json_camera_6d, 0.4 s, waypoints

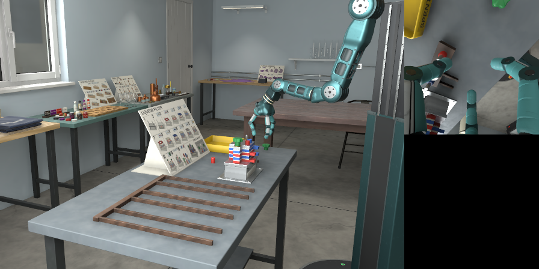R 296 -5 1851, -1 98 21, 93 9 -36, 72, tips 0 -44 153, 38 22 152, -38 22 153. Base. Camera 1316, 1 -98 -22
{"arm": {"position": [0.296, -0.005, 1.851], "rotation": [0.373, -0.195, 0.907, 0.928, 0.087, -0.363], "gripper": 0.072, "thumb": [0.000, -0.044, 0.153], "index": [0.038, 0.022, 0.152], "middle": [-0.038, 0.022, 0.153]}, "base": [0.000, 0.000, 0.000]}

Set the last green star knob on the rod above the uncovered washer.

{"arm": {"position": [0.340, 0.010, 1.983], "rotation": [0.622, -0.163, 0.765, 0.783, 0.141, -0.606], "gripper": 0.072, "thumb": [0.000, -0.045, 0.153], "index": [0.038, 0.022, 0.152], "middle": [-0.038, 0.022, 0.153]}, "base": [0.000, 0.000, 0.000]}
